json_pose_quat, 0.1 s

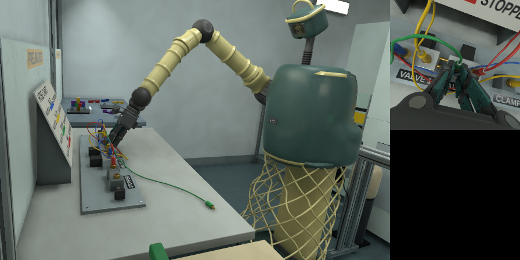R 950 -154 85, 52 -1 -86, -2 -100 0, 14. Camera 1125 1015 448, -43 -87 -24, -90 42 10
{"arm": {"position": [0.950, -0.154, 0.085], "rotation": [0.003, 0.963, -0.012, 0.268], "gripper": 0.014}}

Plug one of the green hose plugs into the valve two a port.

{"arm": {"position": [0.950, -0.153, 0.087], "rotation": [0.002, 0.962, -0.012, 0.272], "gripper": 0.034}}
